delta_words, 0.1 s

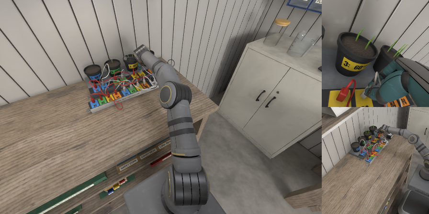R -125 495 756, -23 96 15, 16 -12 98, 0, tips 14 30 104, 14 45 105, 6 37 54. Base. Head -30 49. Camera 569, 0 75 66, 100 0 0

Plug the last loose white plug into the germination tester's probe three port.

R left 1 down 7 away 1 tipnear 1t500507498i501492497m500500500 B500500500
